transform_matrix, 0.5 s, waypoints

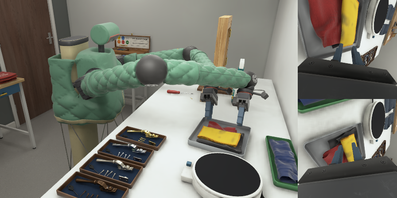R 864 -390 84, -14 -65 -74, -25 -70 67, 28. L 731 -352 83, -4 -68 -73, -34 -68 65, 28. Base. Camera 651 -1322 558, -19 90 -39, 98 21 0
right matrix: 0.957 -0.254 -0.140 0.864 -0.282 -0.702 -0.654 -0.390 0.068 0.666 -0.743 0.084; gripper: 0.028
left matrix: 0.938 -0.344 -0.037 0.731 -0.275 -0.676 -0.683 -0.352 0.210 0.651 -0.729 0.083; gripper: 0.028
base: 0.000 0.000 0.000

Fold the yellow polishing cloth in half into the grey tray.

right matrix: 0.957 -0.274 -0.094 0.863 -0.281 -0.800 -0.530 -0.373 0.071 0.534 -0.843 0.123; gripper: 0.038
left matrix: 0.938 -0.346 0.018 0.728 -0.277 -0.780 -0.562 -0.334 0.208 0.522 -0.827 0.122; gripper: 0.038
